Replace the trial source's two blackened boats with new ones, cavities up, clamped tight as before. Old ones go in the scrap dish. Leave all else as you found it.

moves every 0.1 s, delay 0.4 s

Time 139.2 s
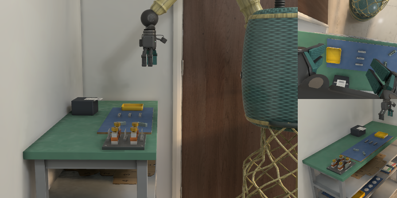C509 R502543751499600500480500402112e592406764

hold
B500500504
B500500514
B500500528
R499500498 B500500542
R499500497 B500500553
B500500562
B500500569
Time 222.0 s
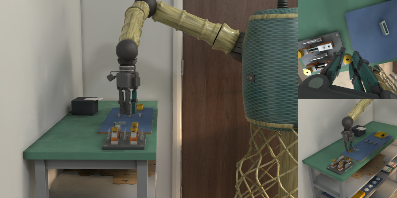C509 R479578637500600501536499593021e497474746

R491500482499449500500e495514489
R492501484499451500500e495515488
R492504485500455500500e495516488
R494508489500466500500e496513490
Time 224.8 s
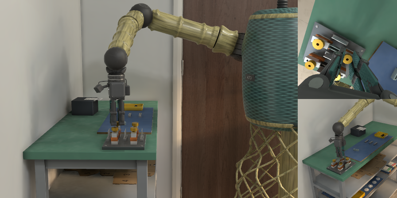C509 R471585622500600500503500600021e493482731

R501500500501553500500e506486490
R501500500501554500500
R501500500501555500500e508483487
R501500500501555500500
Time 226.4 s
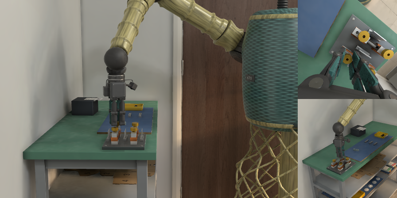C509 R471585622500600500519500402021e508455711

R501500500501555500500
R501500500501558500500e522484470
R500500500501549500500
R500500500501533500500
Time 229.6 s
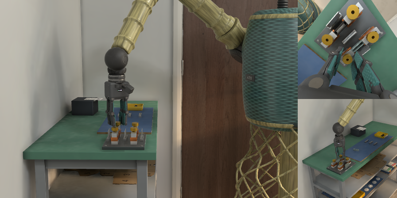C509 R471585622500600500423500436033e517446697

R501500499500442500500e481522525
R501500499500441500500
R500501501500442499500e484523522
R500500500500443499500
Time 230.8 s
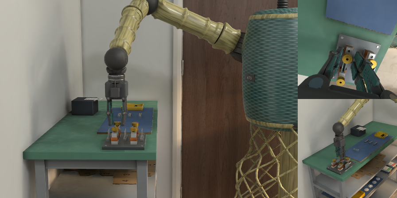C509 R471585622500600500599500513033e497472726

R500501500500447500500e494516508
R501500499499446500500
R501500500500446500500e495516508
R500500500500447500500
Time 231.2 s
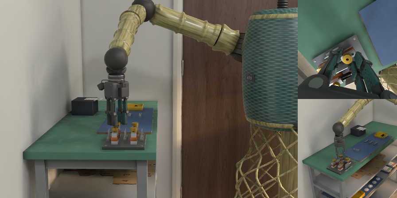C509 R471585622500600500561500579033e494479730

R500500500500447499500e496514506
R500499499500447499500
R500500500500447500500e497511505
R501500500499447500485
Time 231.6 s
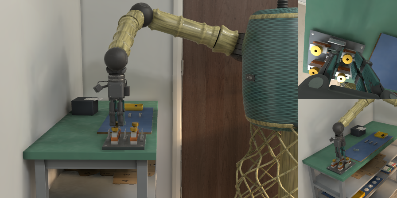C509 R471585622500600500486500599033e492486733

R501500500499462500500
R500499499500484500500e499505501
hold
R500500499500500500500
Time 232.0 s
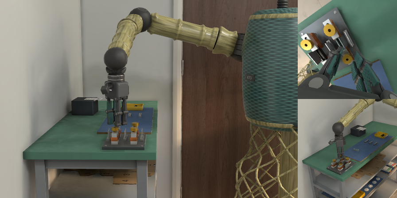C509 R471585622500600500420500559033e491490735

hold
hold
R500500500500522500500
R500500500500544500500e502491496
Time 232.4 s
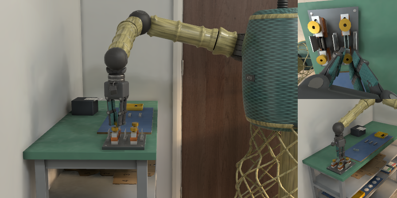C509 R471585622500600500408500538021e491492735

R500500499500553500500
R500500499500554500500e503489495
R500500499501554501500
R500500500501554501500e504487494
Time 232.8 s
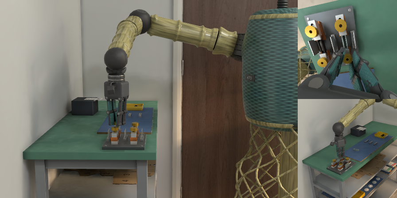C509 R471585622500600500424500565021e491490735

R500500500500554500500
R500500500500553500500e504488495
R500500500500553501500
R500500500501553501500e505485492
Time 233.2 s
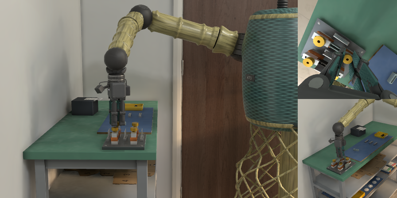C509 R471585622500600500493500600021e493484732

R500500500501553500500
R500500500500554500500e507483491
R500500500500553501500e507484490
R500500500501541500500
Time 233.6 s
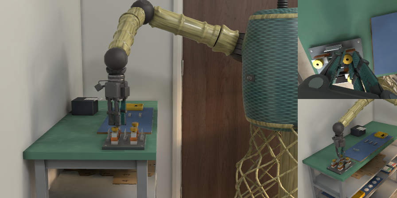C509 R471585622500600500566500575021e495478729

R500500500501528500500
R500500500501520500500
R500500500500518500500e503495496
R500500500500518501500
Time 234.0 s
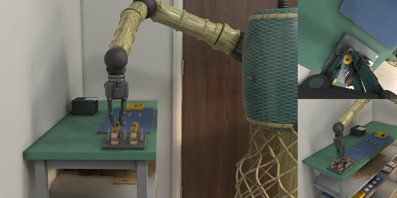C509 R471585622500600500599500512021e497472726

R500500500500518501500
R500500500500525500500e504492494
R500500500501540500500e506488490
R500500500501551500500
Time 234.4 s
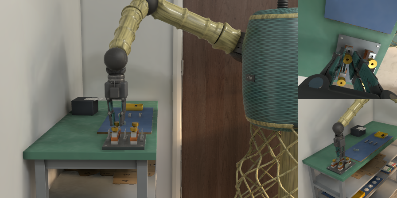C509 R471585622500600500599500483021e499469723

R500500500501555500500e513479482
R501500500501556501500
R501500500501558501500e516479479
R501500500501559500500
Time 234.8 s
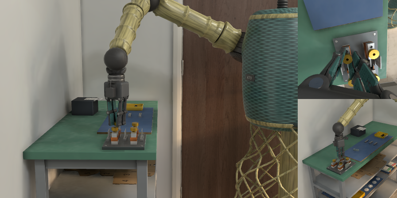C509 R471585622500600500575500434021e502463719

R500500500500558500500
R501500500501558501500e521479471
R501500500501559501500
R501500500501559500500
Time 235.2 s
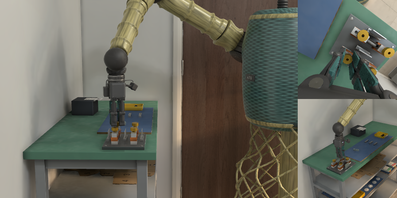C509 R471585622500600500500500400021e508455710

R501500500501559500500e524485467
R500499500501554500500
R500499500501539500500
R500499500501525500500
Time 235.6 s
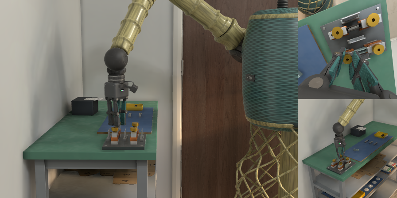C509 R471585622500600499423500436021e517446697

R500499500501520500500e509496488
R500499500501519501500
R500499500501519501500
R501499500500524500500e510497487
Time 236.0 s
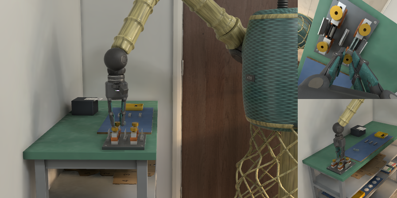C509 R470585622500600499400500492021e524442688

R501499500500539500500
R500499500501544500500e519497475
R500499499501528500500
hold
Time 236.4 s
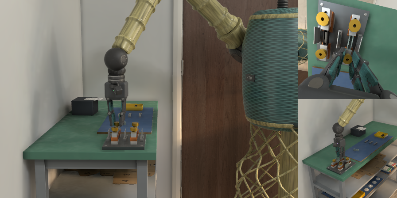C509 R470585622500600500403500523021e528441682

R500499500500501501500
hold
hold
R500499500500499500512
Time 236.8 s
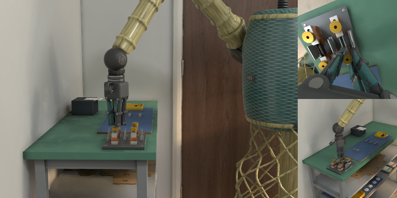C509 R470586622500600500421500561021e533440676

hold
R501500499500500500500
hold
R501500500500493500500
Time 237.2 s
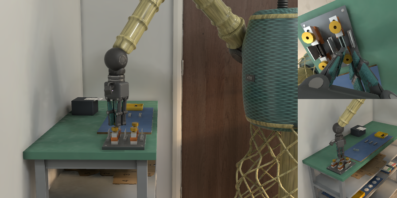C509 R470585622500600500421500561026e533440675

R500500501500471500500
R500500501500451500500e477505529
R499500501500443500500
R499500500500441499500
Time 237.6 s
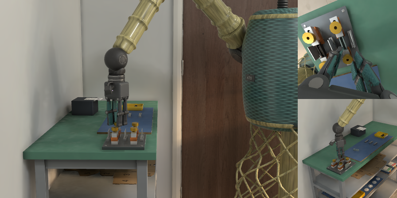C509 R471585622500600500418500558033e533440676

R501500499500441499500e474512534
R501500500499442500500
R500500501499442500500e475515534
R500500500500442500500
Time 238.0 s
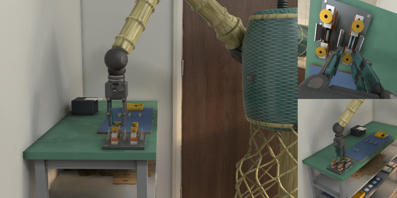C509 R470585622500600500402500483033e524443688

R500500499500442500500e477520530
R500500499500441499500
R500500500500441499500
R500500500499442500500e482522525
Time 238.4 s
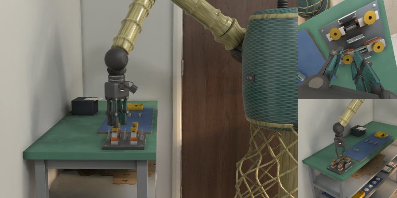C509 R471585622500600500450500414033e513449702

R501500500499443500500
R500500500500444500500e485522521
R501500500500444500500
R500500500500444499500e488522517
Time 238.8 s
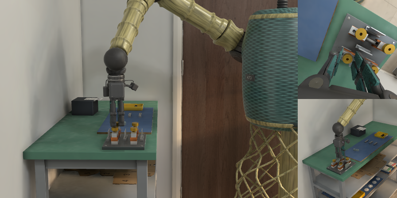C509 R471585622500600500534500406033e505458714

R501500499500445499500
R500501500500445500500e490520514
R501500500500445500500
R501500500500446500500e492518512
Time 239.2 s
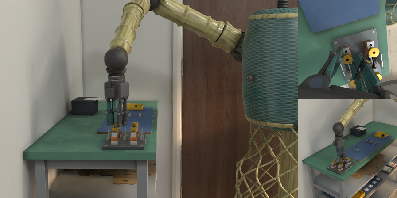C509 R471585622500600500593500462033e499467722

R501500499499447500500
R500500500500447499500e494516510
R500499500500447500500
R500500500500447500500e494517508
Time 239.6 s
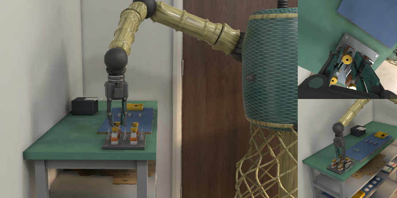C509 R471585622500600500591500541033e496475727

R500500499500446500500
R500501500500446499500e495516507
R500500499499447499500
R501500500500447500500e496514506
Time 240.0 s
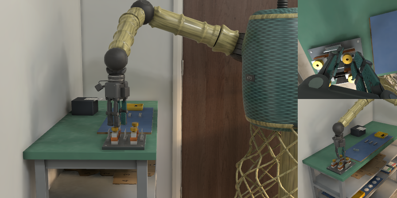C509 R471585622500600500535500594033e493482731

R501499500500447500500
R501500500500447500500e497511505
R500500499499447500485
R500500500500462500500
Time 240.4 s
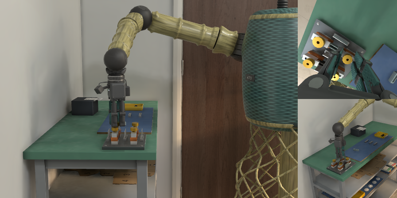C509 R470585622500600500457500590033e492488734

R500500500500484500500
hold
hold
hold
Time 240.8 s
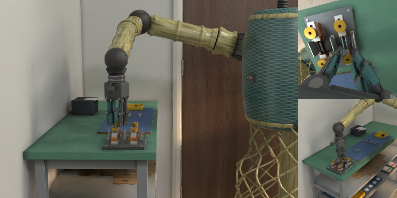C509 R471585622500600500409500541022e491491735

R500500500500522500500e500500499
R500500500500544500500
R500500500500553500500e502492495
R500500500500553500500
R500500500500553500500e503489494
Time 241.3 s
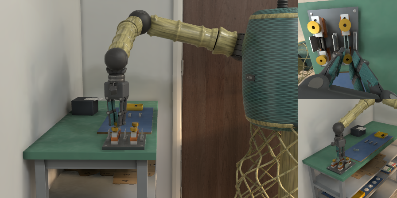C509 R471585622500600500409500541022e491491735

R500500499501554500500
R500500500501554500500e504487493
R500500500501553501500
R500500500501553501500e504488493
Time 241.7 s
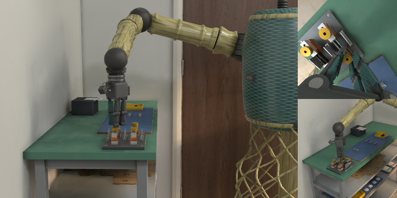C509 R471585622500600500464500593022e492487733

R500500500501554500500
R500500500500554500500
R500500500501553501500e506484490
R500500500501553501500
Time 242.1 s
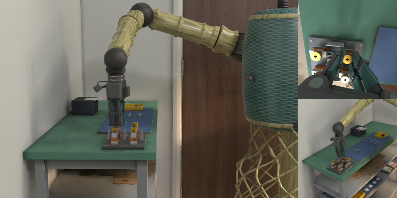C509 R471585622500600500541500591022e494481731

R500500500500553500500e508482489
R500500500500553500500e508483488
R500500500501554500500
R500500500501555500500e510481485
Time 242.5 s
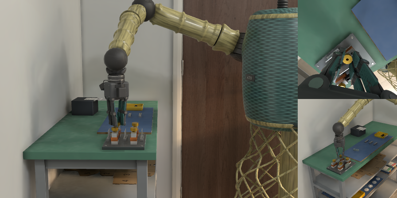C509 R471585622500600500594500534022e496474727

R500500500501556500500
R500500500501556500500e512481482
R500500500501556501500
R500500500501558501500e516478478
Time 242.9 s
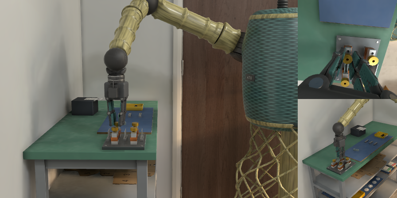C509 R471585622500600500590499457022e500466721

R501500500501559501500
R500500500501559500500e519479474
R500500500501558500500
R500500500501558500500e521481471
